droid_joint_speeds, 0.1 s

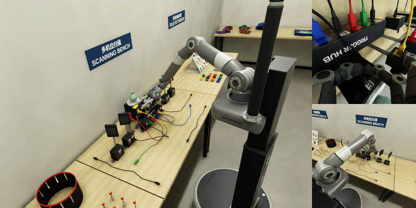R joints 15 66 16 83 -111 -49 47, 720 151 102, 19 72 -66, -8 68 72, 0, tips 0 -13 159, 30 94 176, 0 7 161, -30 92 178. Torso joints 877. Base. Camera -272 1027 956, 60 -60 -52, -74 -67 -8

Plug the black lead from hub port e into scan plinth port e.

[0.00, 0.00, 0.00, 0.00, 0.00, 0.00, 0.00, 1.00, 0.000, 0.000, 0.000, 0.000, 0.000, 0.000, 0.000, 0.000, 0.000, 0.000, 0.000, 0.000, 0.000, 0.000, 0.000, 0.00]
